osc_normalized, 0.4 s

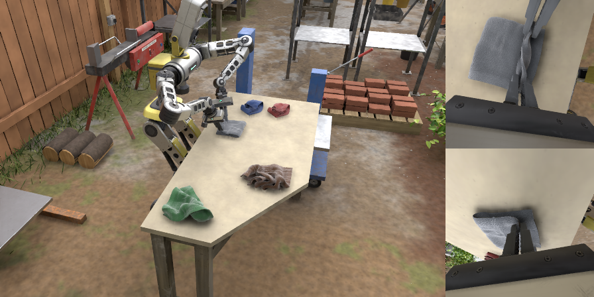R 315 -126 796, 28 39 -88, -96 3 -29, 5. L 308 -26 796, 30 -41 -86, -95 -8 -29, 7. Base. Camera 831 -1738 1803, -25 79 -56, 95 30 1

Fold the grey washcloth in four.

[-0.010, 0.005, -0.022, 0.001, -0.015, 0.000, 0.91, -0.011, -0.002, -0.017, 0.000, -0.007, 0.003, 0.91, 0.000, 0.000, 0.000]
